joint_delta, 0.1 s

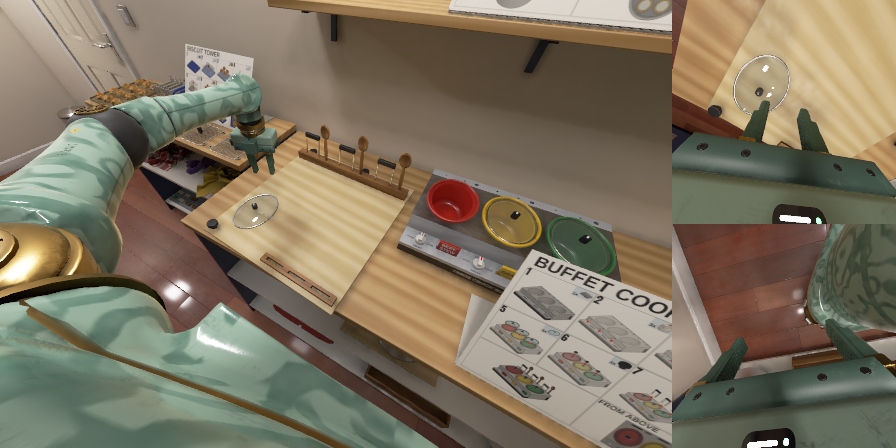R joints 29 29 -128 52 -117 20 -128, 84 -324 558, -26 0 -97, -1 100 0, 110. L joints 78 60 -81 61 116 -100 55, 504 519 1018, 0 0 -100, 39 -92 0, 40. Torso joints 429. Base. Head 30 50. Camera 105 39 1461, 56 32 -77, 50 -87 0

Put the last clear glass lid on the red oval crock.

L447522510512471553381500 B500500500
